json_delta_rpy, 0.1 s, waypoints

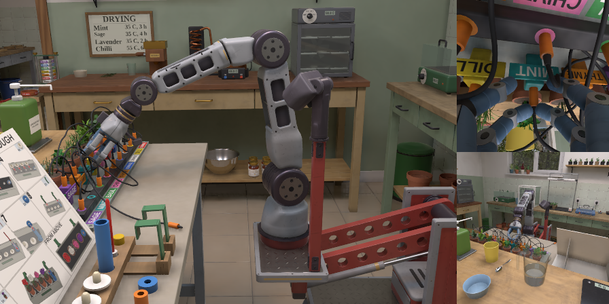R 875 132 888, 65 15 -74, -22 98 1, 34, tips 18 -26 147, 18 24 147, -18 10 145, -18 -8 143. Base. Camera 437 1382 1295, 3 -95 -30, -100 -2 -2

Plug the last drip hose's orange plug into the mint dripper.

{"arm": {"position": {"x": 1.9, "y": 0.3, "z": 1.6}, "rotation": {"roll": -0.2, "pitch": -0.1, "yaw": -0.1}, "grip": 0.64, "thumb": {"thumb_x": 0.0, "thumb_y": -26.7, "thumb_z": -0.3}, "index": {"index_x": 0.0, "index_y": 21.0, "index_z": 1.0}, "middle": {"middle_x": 0.0, "middle_y": 18.0, "middle_z": 3.0}, "ring": {"ring_x": 0.0, "ring_y": -17.0, "ring_z": 3.0}}, "base": {"forward": 0.4, "left": -0.7, "turn_left": 0.0}}
